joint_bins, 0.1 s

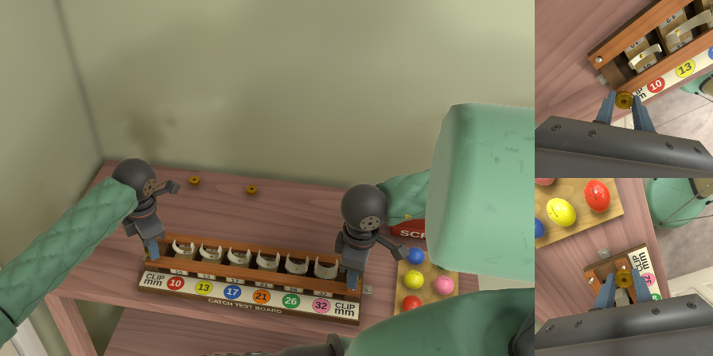R joints 79 31 -102 122 -109 80 -153, 555 6 89, 0 0 -100, -92 40 0, 29. L joints 31 61 -38 110 66 -94 154, 670 444 84, 0 0 -100, -88 -48 0, 29. Torso joints 811. Base. Camera -149 223 1022, 74 -4 -67, -6 -100 -1

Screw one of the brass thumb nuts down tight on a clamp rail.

127 128 128 128 127 128 128 46 128 128 128 128 128 128 128 46 128 128 128 128
